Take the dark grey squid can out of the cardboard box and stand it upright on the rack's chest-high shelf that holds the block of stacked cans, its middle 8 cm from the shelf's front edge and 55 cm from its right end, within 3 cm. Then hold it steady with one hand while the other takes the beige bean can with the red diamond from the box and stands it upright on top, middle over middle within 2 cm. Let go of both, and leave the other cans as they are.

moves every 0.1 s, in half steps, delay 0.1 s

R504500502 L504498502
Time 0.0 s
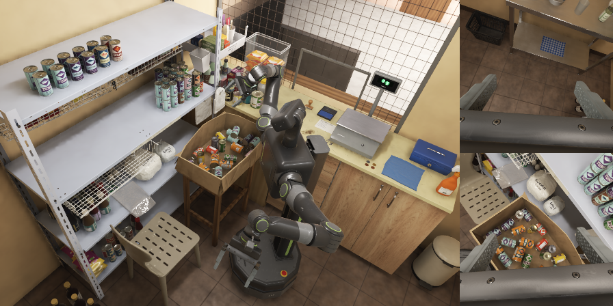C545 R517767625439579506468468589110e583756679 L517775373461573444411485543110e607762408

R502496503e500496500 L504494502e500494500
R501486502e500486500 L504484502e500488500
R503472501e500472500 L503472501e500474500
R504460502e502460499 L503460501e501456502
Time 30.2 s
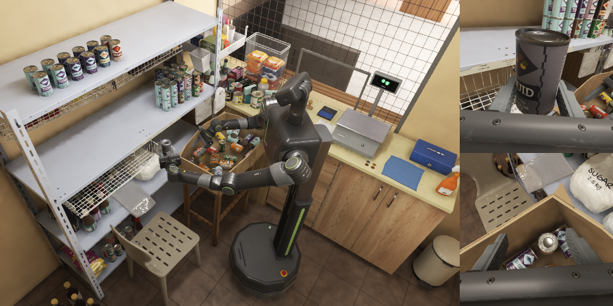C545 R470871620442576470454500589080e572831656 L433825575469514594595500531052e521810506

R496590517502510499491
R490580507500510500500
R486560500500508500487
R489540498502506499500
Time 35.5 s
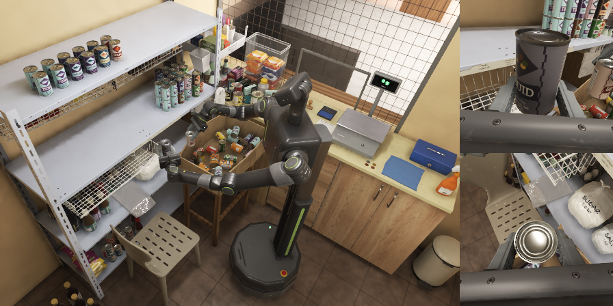C545 R460827608446579471450498587052e544820661 L433825575469514594595500531052e521810506

R475404454498494504500
R474404452498494504500
R472406449496494505500
R473406446496494505500
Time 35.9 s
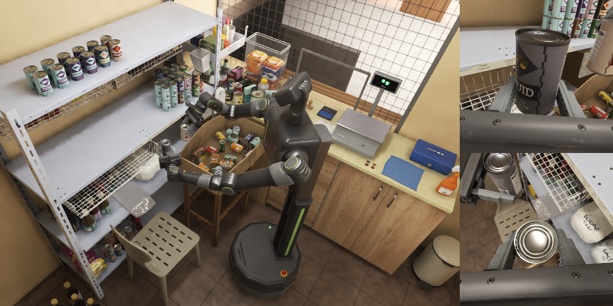C545 R454807598445577467446498584052e526814654 L433825575469514594595500531052e522810506

R469410444497494507500
R465416442497494507500
R458428434498494504500
R451446427498494501500
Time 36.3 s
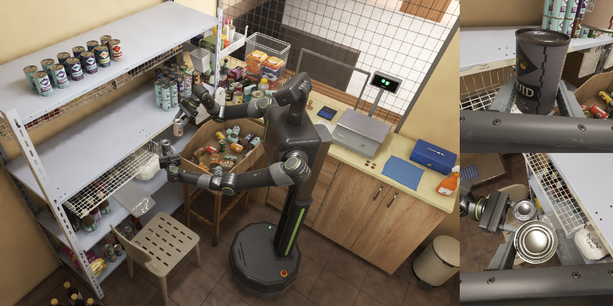C545 R446788585444574463442498582052e507808639 L433825575469514594595500531052e522810506

R450474430499494498500
R454500439501496494500
R466510458501498494500
R479510475501498497500
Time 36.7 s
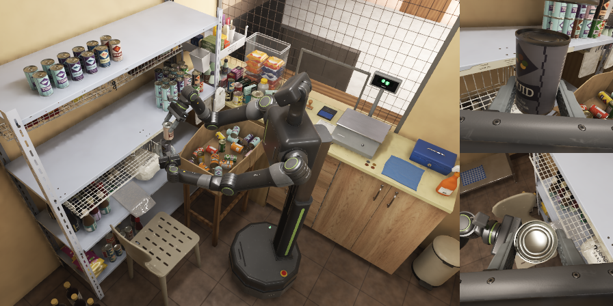C545 R435784571449576460439500579052e496803618 L433825575469514594595500531052e522810506

R492504491
hold
hold
hold
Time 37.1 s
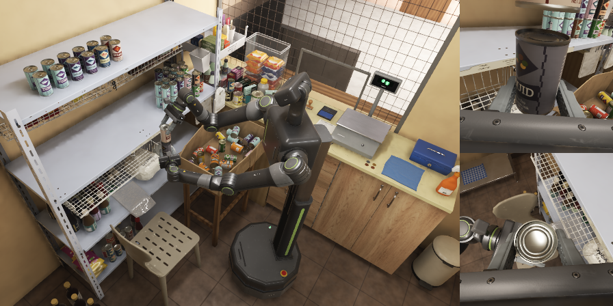C545 R433786569449576460439500579052e496803613 L433825575469514594595500531052e522810506

R503510498
R503520501
R502520503
R504516502
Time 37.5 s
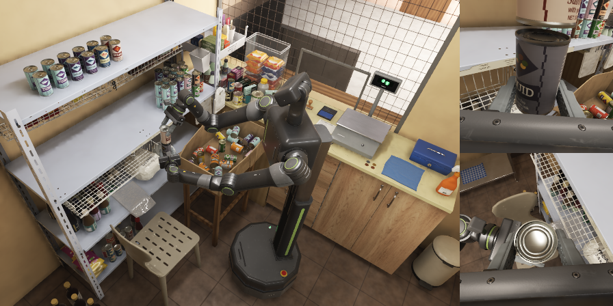C545 R432789569449577460439500579052e497805614 L433825575469514594595500531052e522810506

R504512500
R503508498
R503504498
hold
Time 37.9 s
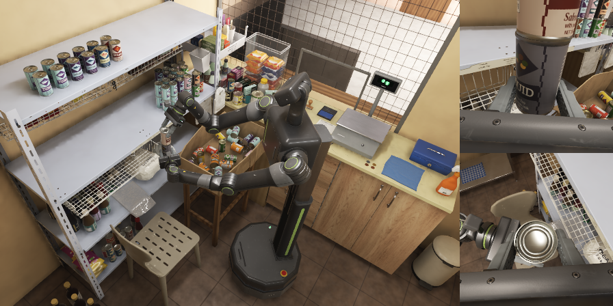C545 R432791570449576460439500579052e498807614 L433826575469515594595499531052e522810506

R503502498
R503502498502500499500
hold
hold
R503504498500500500533
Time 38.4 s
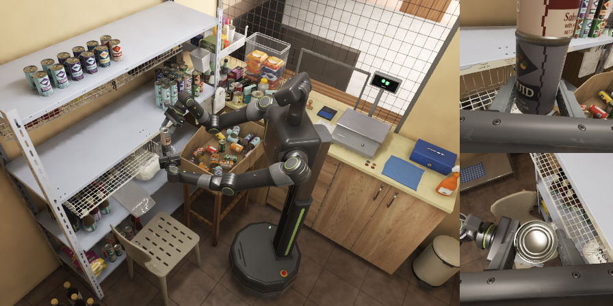C545 R432791569449576460439500579052e498807614 L433826575469514594595499531052e522810506

hold
hold
hold
hold
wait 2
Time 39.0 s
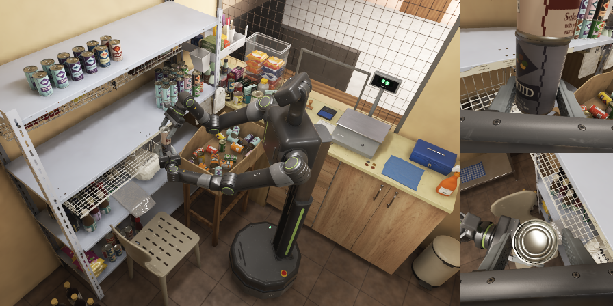C545 R432792570449577460439500579077e498808614 L433825575469514594595500531052e522810506

hold
hold
R504502500498500504500
R504508500494500509500
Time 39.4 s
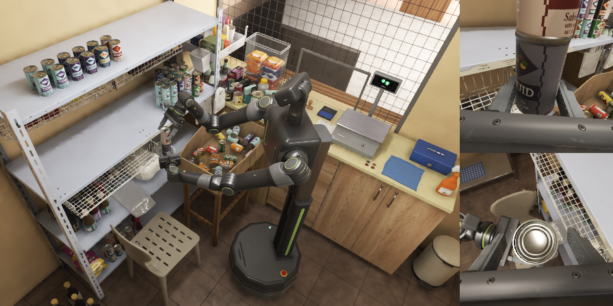C545 R432792569449576460439500579085e498808614 L433825575469514594595500531052e522810506

R506516501490500514500
R508520502486500519500
R508528502484500522500
R506534498482500524495
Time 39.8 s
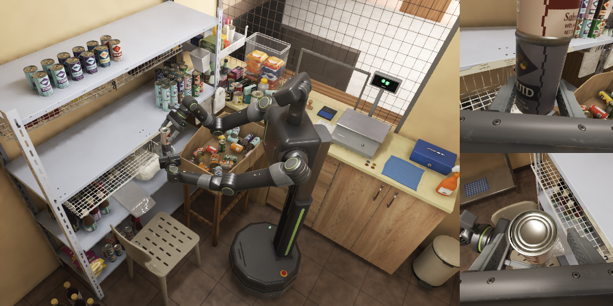C545 R433796570441566454439500579085e504815619 L433825575469514594595500531052e522810506

R502542496484500522500
R498550494485500521492
R496552491488500518500
R495550492490500514500
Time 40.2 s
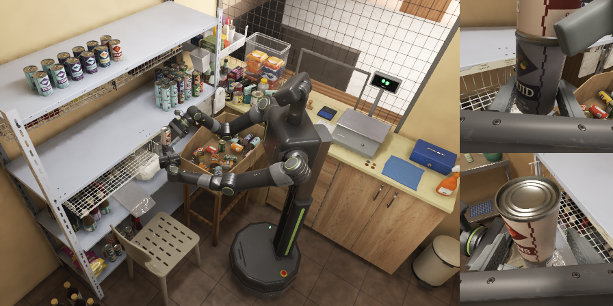C545 R432808569431548446439500579077e521829622 L433825575469514594595500531052e522810506

R496538493495500510500
R500524496497500507500
R502510496
R503502498
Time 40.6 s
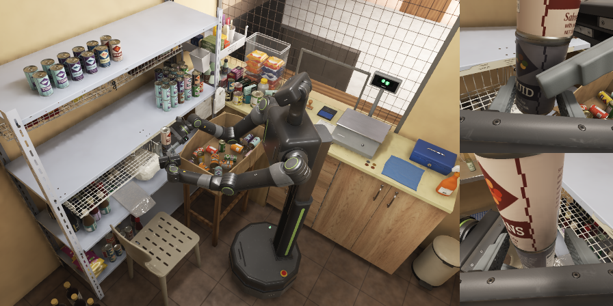C545 R431815569429543444438500579077e526833621 L433825575469514594595500531052e522810506

R503498498500500500497
R503498498500500500460
R503498498500500500460
R503498498500500500460
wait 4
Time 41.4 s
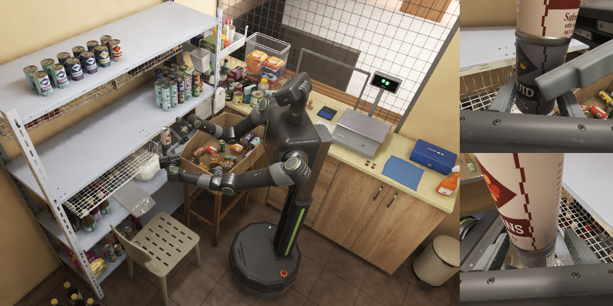C545 R431815569429543444438500579077e526833621 L433825575469514594595500531052e522810506

R503496498500500500460
R503496501501502502460
R503496498501502502490
R503498498500500500490
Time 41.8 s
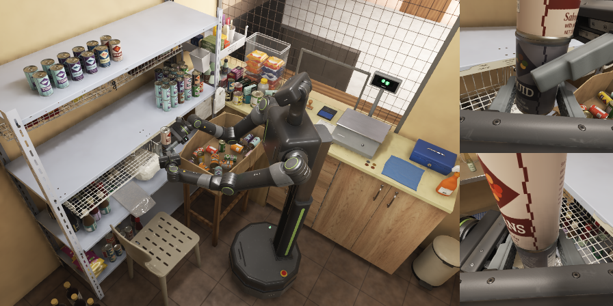C545 R431815569429542444439500579052e527834621 L433825575469514594595500531052e521810506

R502498499500500500490
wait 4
L507494496501500502538
hold
hold
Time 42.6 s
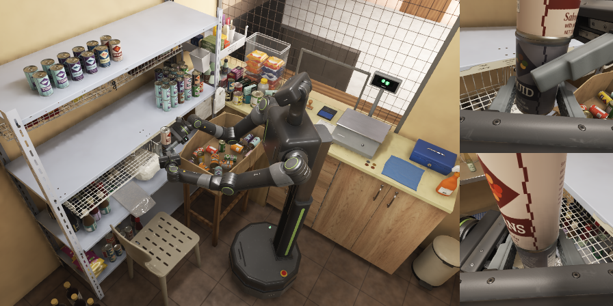C545 R431815569429542444438500579052e526834621 L433825575469514594595500531052e521810506

hold
hold
hold
hold
